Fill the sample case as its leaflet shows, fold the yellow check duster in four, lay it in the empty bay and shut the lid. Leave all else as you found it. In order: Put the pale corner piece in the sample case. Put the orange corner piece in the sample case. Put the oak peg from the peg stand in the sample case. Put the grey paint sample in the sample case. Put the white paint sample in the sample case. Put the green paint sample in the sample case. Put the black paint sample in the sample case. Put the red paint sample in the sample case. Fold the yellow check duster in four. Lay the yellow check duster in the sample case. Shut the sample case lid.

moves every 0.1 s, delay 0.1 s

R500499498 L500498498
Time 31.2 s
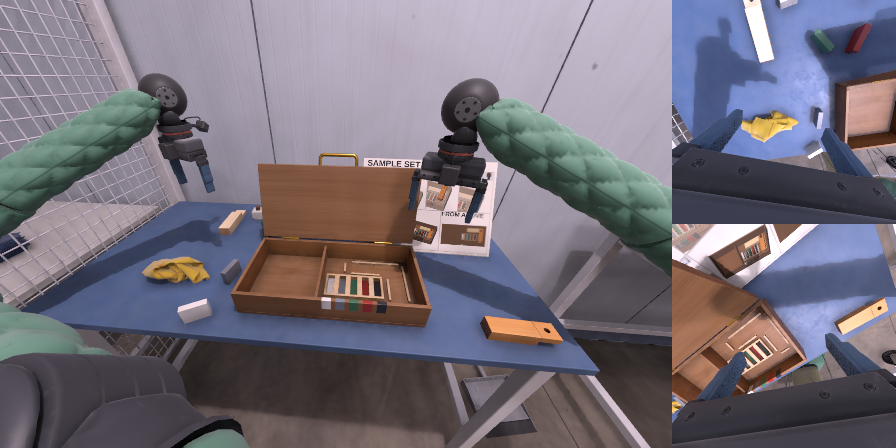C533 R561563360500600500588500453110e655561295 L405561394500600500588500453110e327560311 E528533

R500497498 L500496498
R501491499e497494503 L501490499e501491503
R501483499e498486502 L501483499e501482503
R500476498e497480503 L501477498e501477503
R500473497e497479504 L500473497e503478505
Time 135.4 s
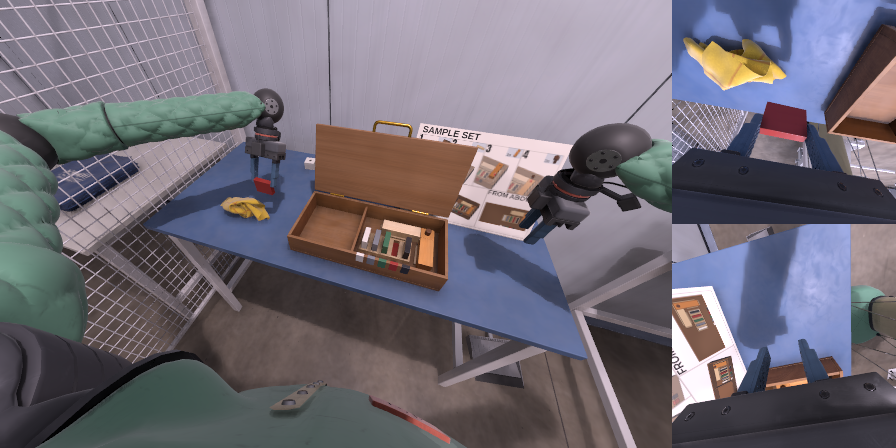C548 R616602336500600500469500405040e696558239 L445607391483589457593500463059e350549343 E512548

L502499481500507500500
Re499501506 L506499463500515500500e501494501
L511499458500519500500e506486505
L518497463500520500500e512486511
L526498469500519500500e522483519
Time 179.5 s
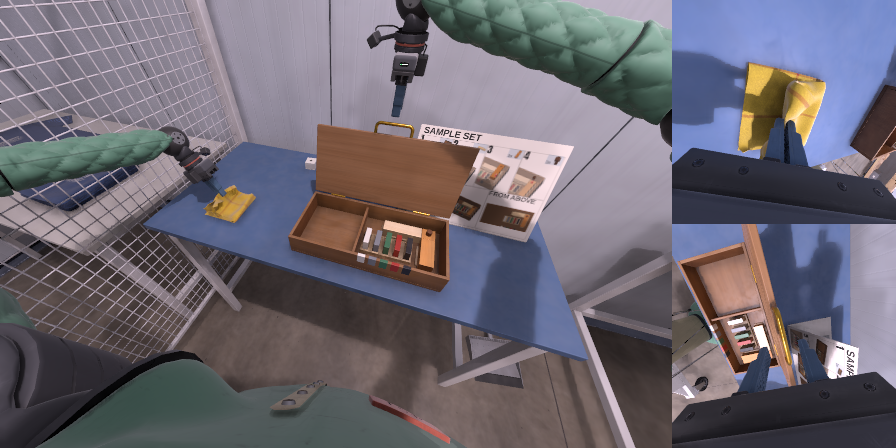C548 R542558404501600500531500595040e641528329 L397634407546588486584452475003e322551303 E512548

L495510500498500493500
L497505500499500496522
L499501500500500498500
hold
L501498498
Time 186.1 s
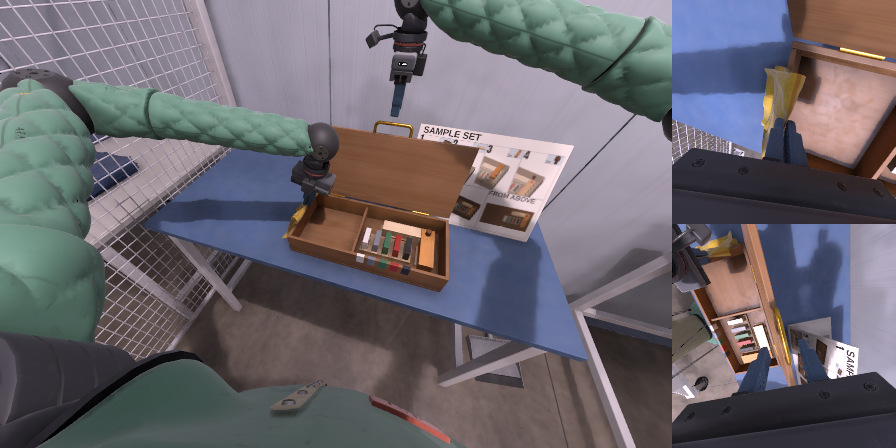C548 R541558403501600500531500595040e640526328 L481617378477597508592524470004e371537357 E512548

L538510486498500494500e526511516
L537513486497500493500e523516514
L537514487497500492500e524519513
L535514488498500492500e520519511
L529517489498500492500e517519509
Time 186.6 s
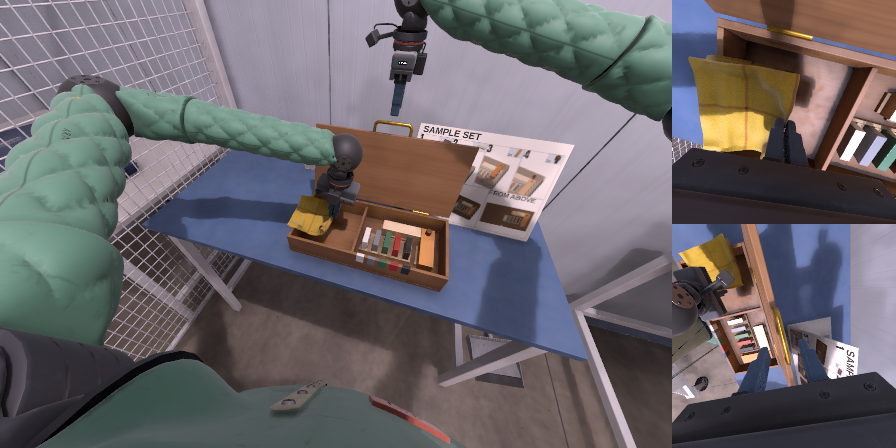C548 R541557403500600500531500595040e640526328 L501623371488599503595512470004e384541365 E512548

L522520491498500493500
L515520495499500494500
L508524496499501496500
L503517498499500497500
L501512498499500498514
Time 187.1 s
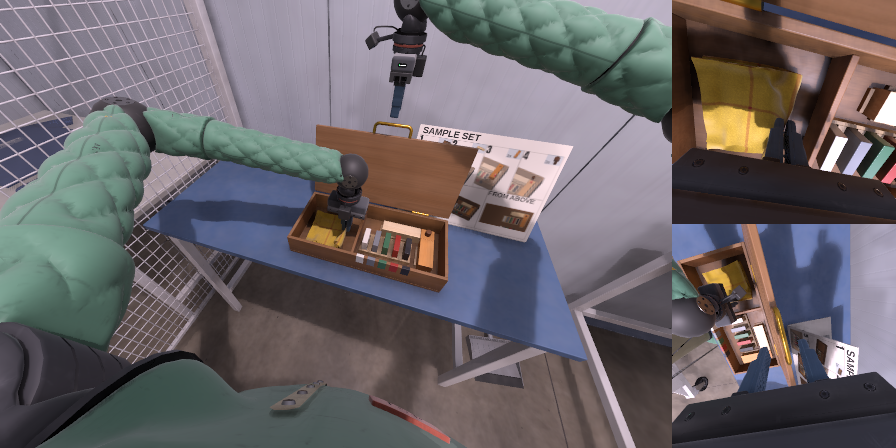C548 R541558403500600500531500595040e640527328 L510636368498600500595502469004e388551367 E512548

L500505499
hold
hold
L501498499
L500493499
L500485499
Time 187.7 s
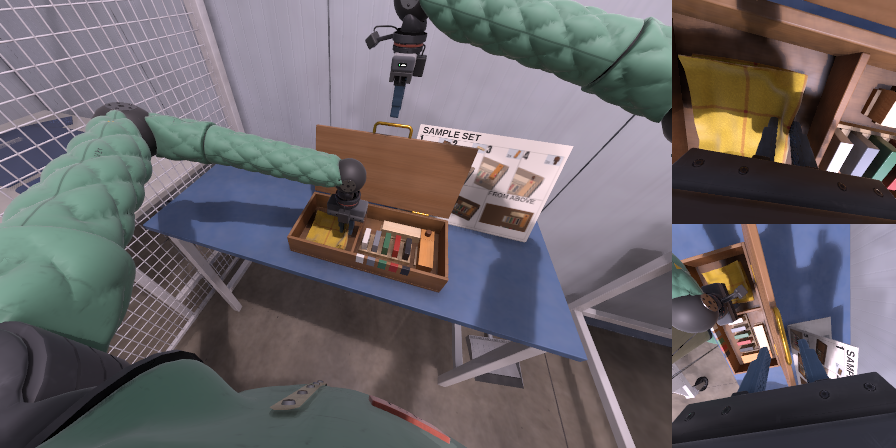C548 R541558403500600500531500595040e640527328 L510638368500600500595500469018e388554367 E512548

Re496503503 L500475499e499489500
L499468499e497485500
Re496502503 L495465500e494484497
Re496507504 L489465502e488484495
L476469507500500500500e477487488
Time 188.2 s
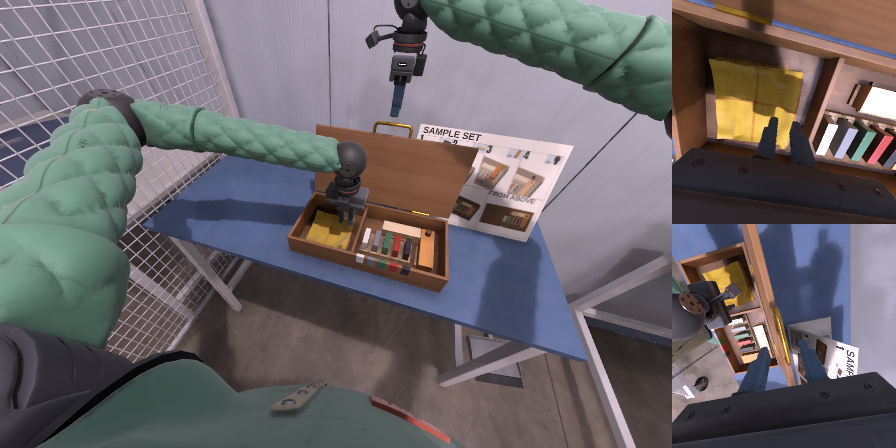C548 R541558403500600500531500595040e640525328 L509625369500600500595500469018e385546366 E512548

L464473512500500500540
L455479512500500500540
L452483511500500500540
L450487510500500500539e460497471
L450491508
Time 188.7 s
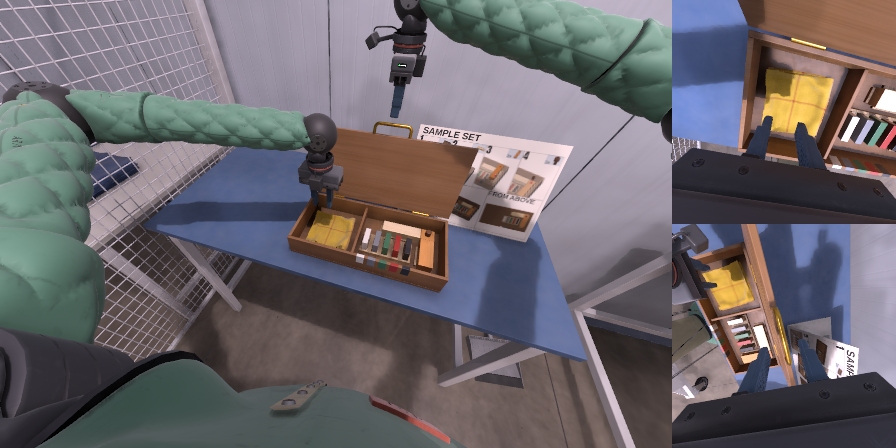C548 R541558403501600500531500595040e640527329 L489612374501600500595499469043e365541354 E512548

L450492507
L449493506
L450495505e467502467
L451495506
L459495505
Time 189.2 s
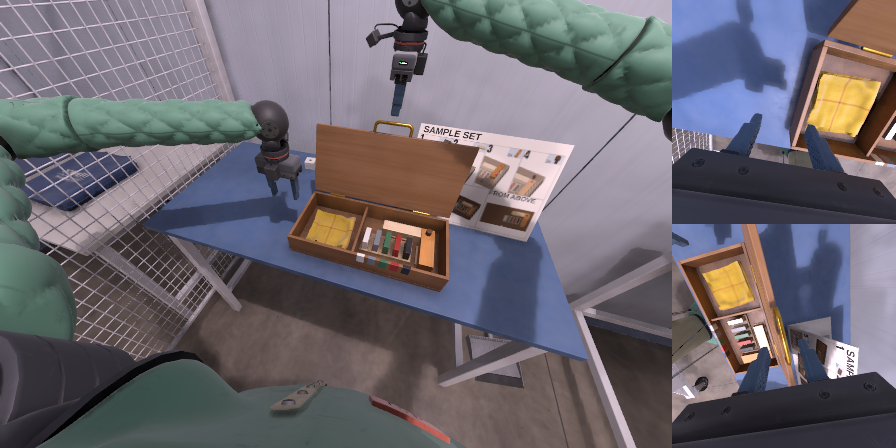C548 R541557403500600500531500595040e640526329 L461608379501600500595499469060e343540334 E512548

L468496504
L478497502
L486497501
hold
L499498499
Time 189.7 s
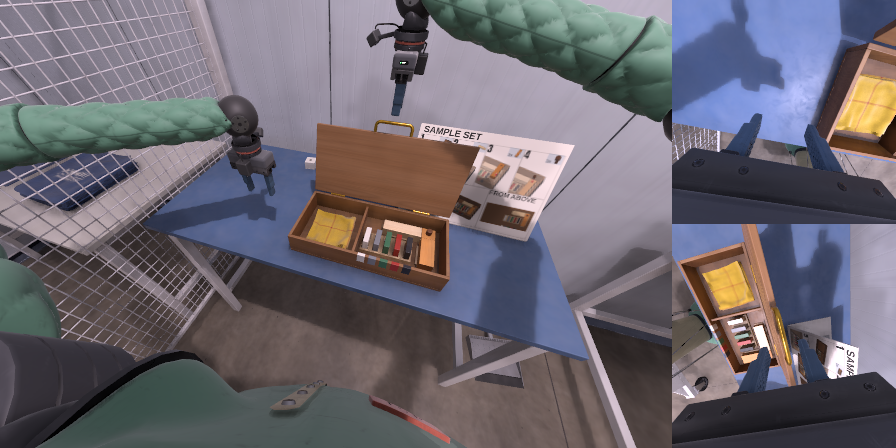C548 R542557404500600500531500595040e641526329 L445606381501600500595499469060e334542322 E512548

hold
hold
R500505498
R501513498
R501520499
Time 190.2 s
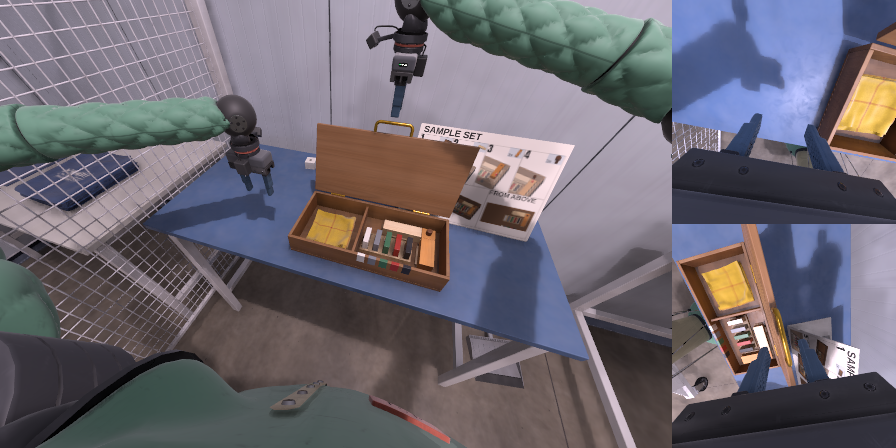C548 R541559404501600500531500595040e641527329 L445606381500600500595500469060e333542322 E512548

R502522499
R501518498
R501511498e498507503
Re497503503
hold
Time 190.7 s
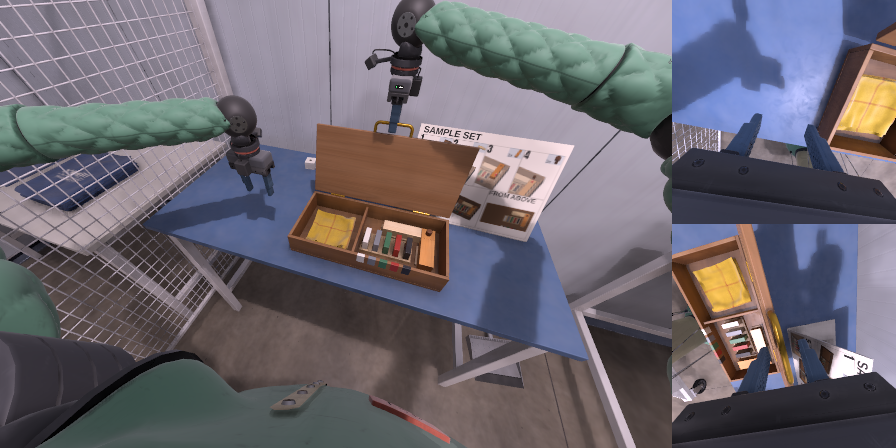C548 R541569403500600500531500595040e642533329 L445607381500600500595500469060e333542322 E512548

hold
R501499499500500500467
R501499499
hold
hold
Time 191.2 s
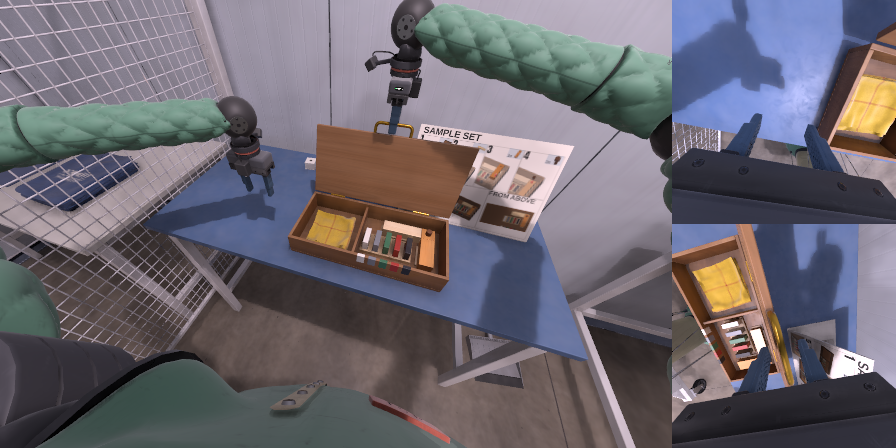C548 R542569404501600500531500595028e642533329 L445607381500600500595500469060e333542322 E512548

hold
hold
R500498498
R499497494
R498496490
R496495483
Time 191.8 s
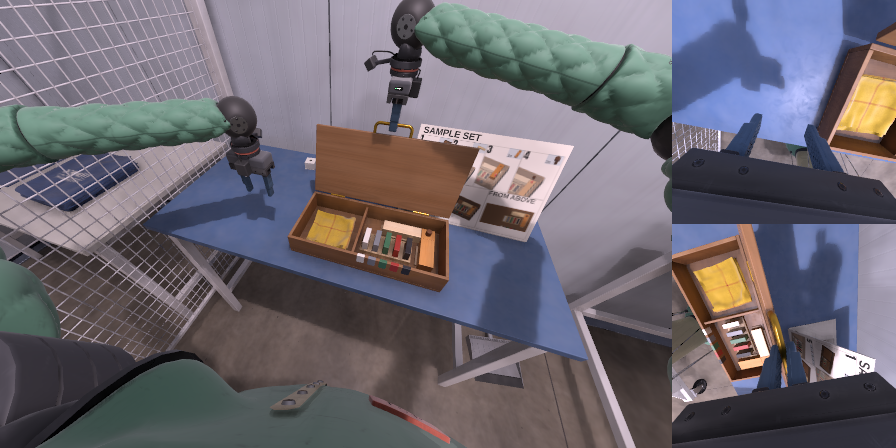C548 R541569402501600500531500595009e642533328 L445607381500600500595500469060e333542322 E512548

R494494476
R491495468
R489496463e502498498
R487499458
R486502455
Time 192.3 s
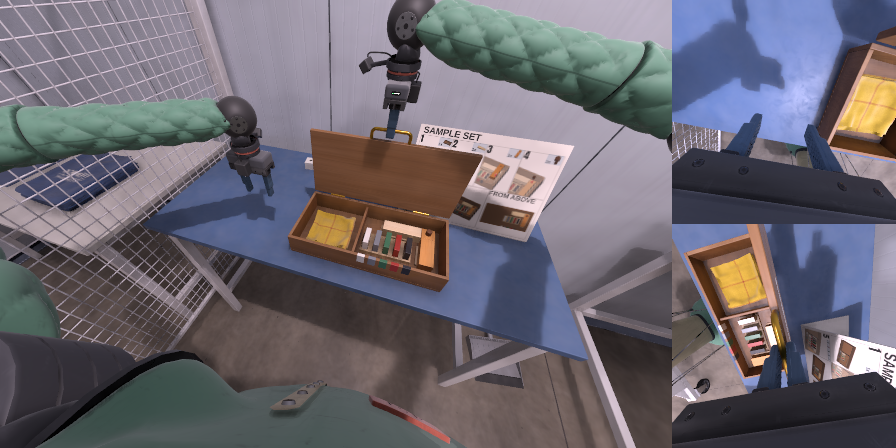C548 R536567388501600501531499595009e645531326 L445607381500600500595500469060e333542322 E512548

R486506453
R486509454e502507500
R487513456e500506501
R487517456e499508502
R488521458
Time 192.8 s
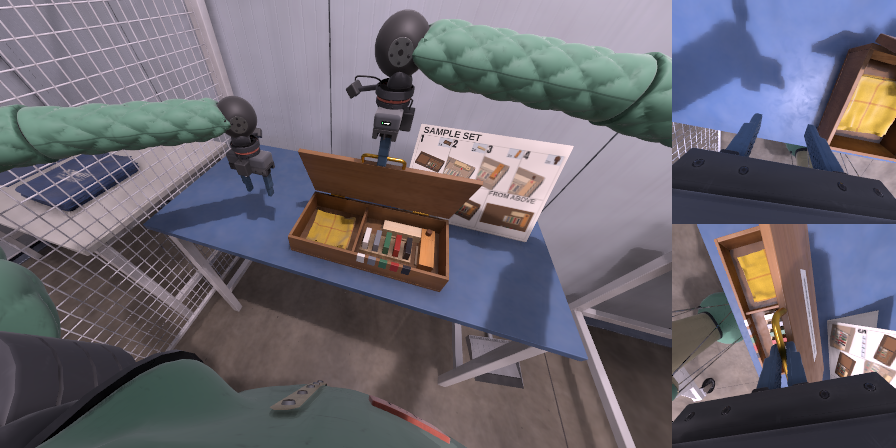C548 R529573364501600501531499595009e647532325 L445607381500600500595500469060e334542322 E512548

R488525459
R489528462
R490531465
R491535468
R492537470e496521505
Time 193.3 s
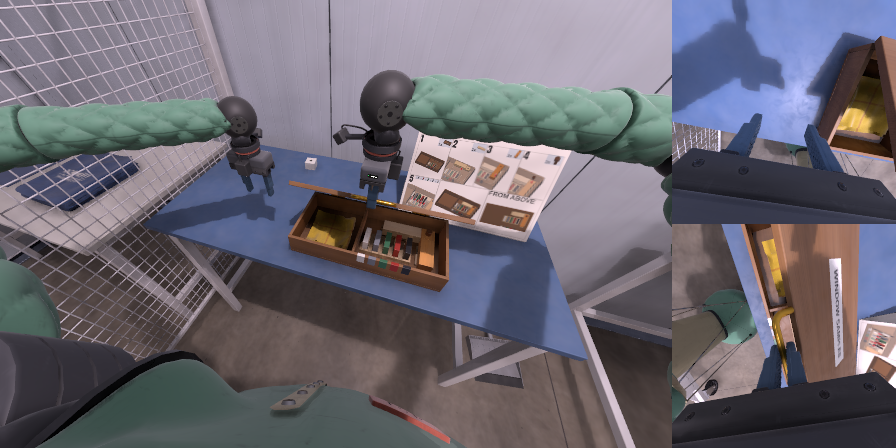C548 R522588344501600500530499595009e646539327 L445607381500600500595500469060e334542323 E512548

R493539474
R494540477
R496538482
R497535486
R499527490
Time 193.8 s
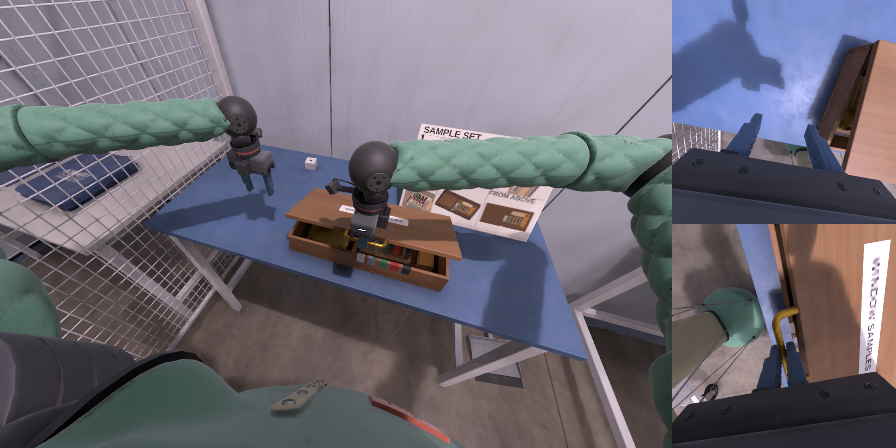C548 R518609332501600500530500595009e644551329 L445607381500600500595500469060e334542322 E512548

R500522492
R500517494
R501513495
R501510496
R501508497
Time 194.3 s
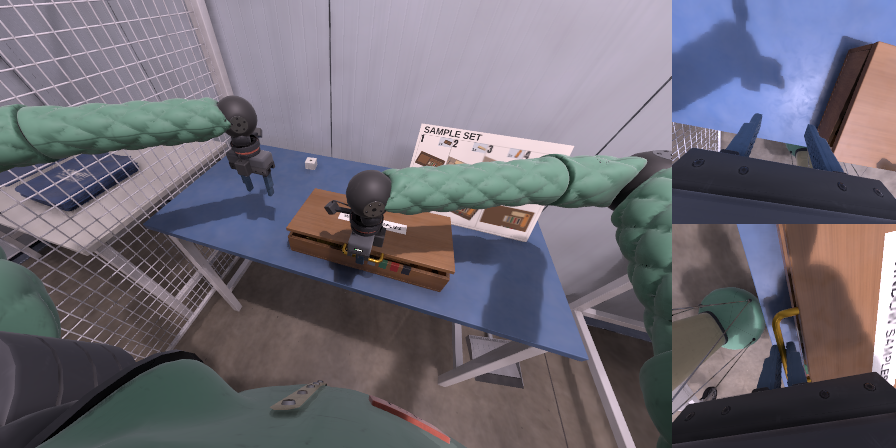C548 R518620330500600500530500595009e643559329 L445607381500600500595500469060e334542322 E512548

R501506497
R501504497
R501503497
R501502497
R501501498
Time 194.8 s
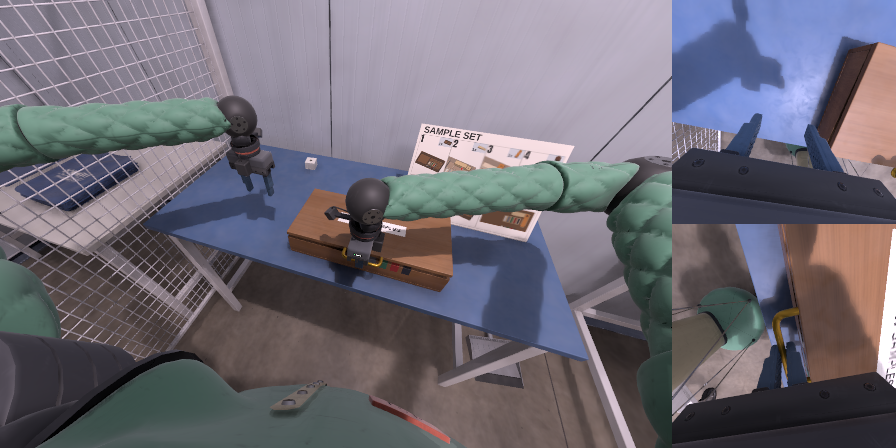C548 R518624329500600500530499595009e643562329 L445607381500600500595500469060e334542322 E512548

R501501498e501500500
R501502498
R501501498
R501501498
R501501498
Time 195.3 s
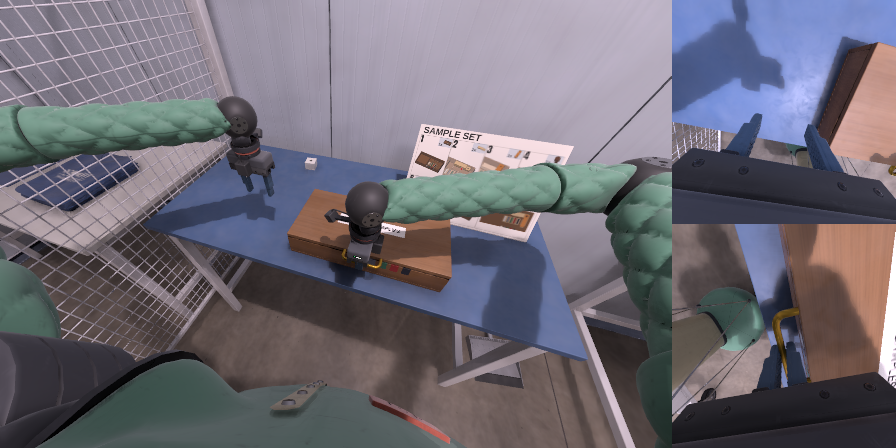C548 R518626329500600500530499595009e643562329 L445607381500600500595500469060e334542322 E512548

R501501498
R501501498
R501501498
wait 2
R501501498500500500513
R502500498
R502495498
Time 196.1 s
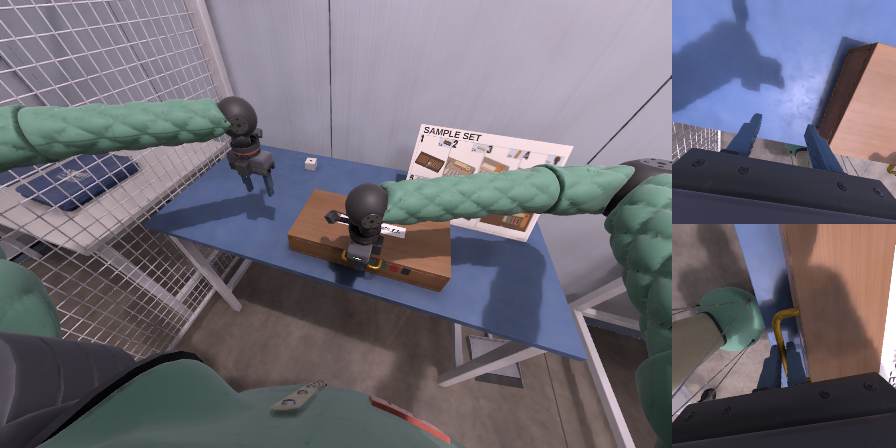C548 R518627329500600501530499595009e643563329 L445607381500600500595500469060e334542322 E512548

R501488498
R500478499
R501472499499500500540
R506468499499500500540
R512467498500500500527
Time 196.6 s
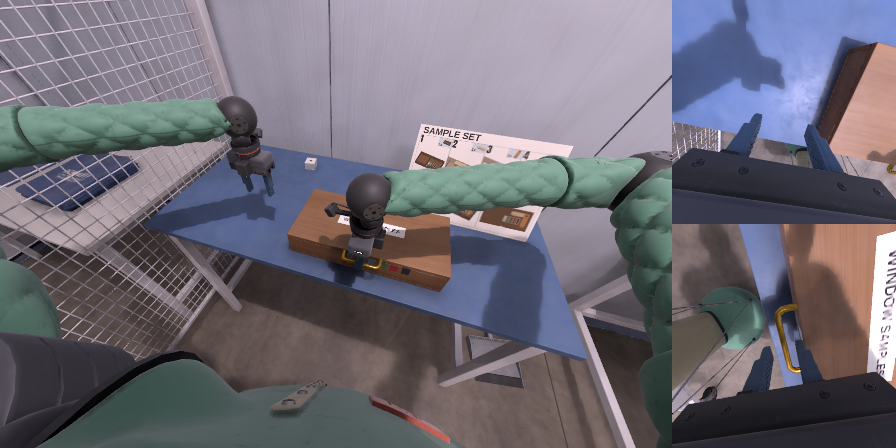C548 R518619329500600500530500595043e643559329 L445607381500600500595500469060e334542323 E512548

R521464497
R528461496e526476480
R530459496e527475476 Le503500504
R528462496e524478477
R523468497
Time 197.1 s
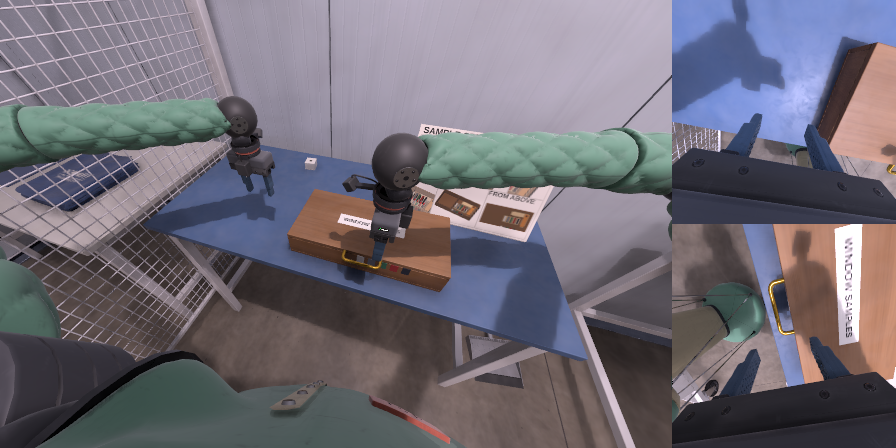C548 R529599328500600500530500595070e654546320 L445607381500600500595500469060e334541323 E512548

R518473497
R512483497
R508489498
R505495499
hold
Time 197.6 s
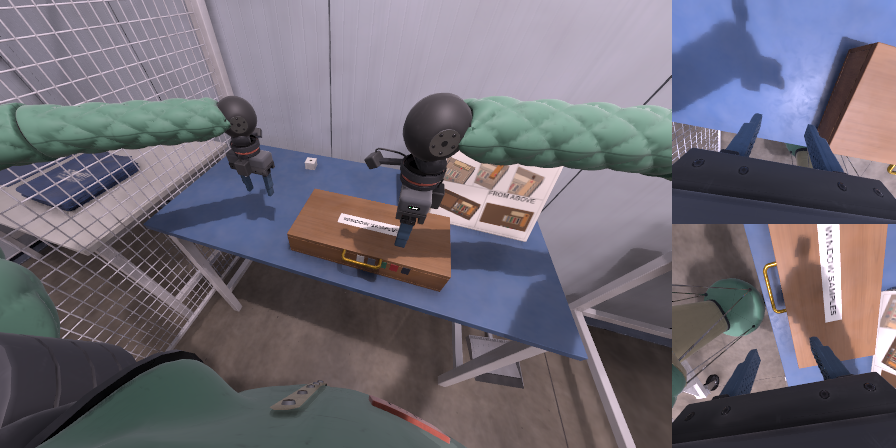C548 R537588327500600500530500595070e662539313 L445607382500600500595500469060e333541323 E512548

hold
hold
hold
hold
hold
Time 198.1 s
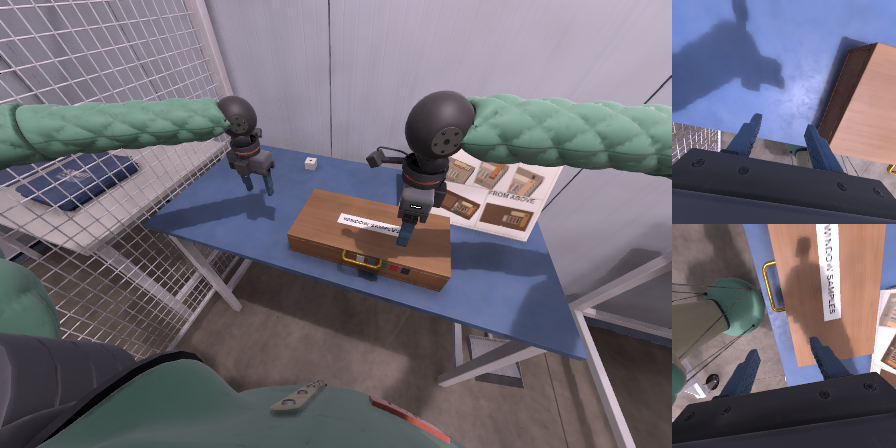C548 R538587327501600500530500595070e662539312 L445607382500600500595500469060e333541323 E512548

hold
hold
hold
hold
hold
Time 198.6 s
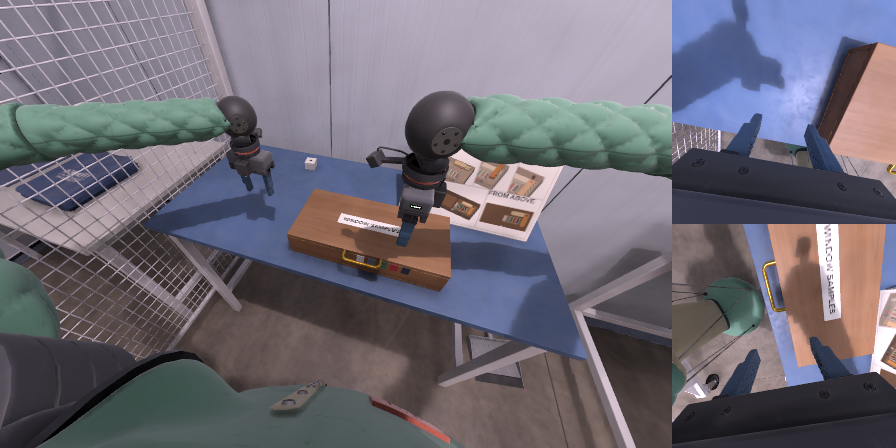C548 R538587327501600500530500595070e662539312 L445607382500600500595500469060e333541323 E512548

done
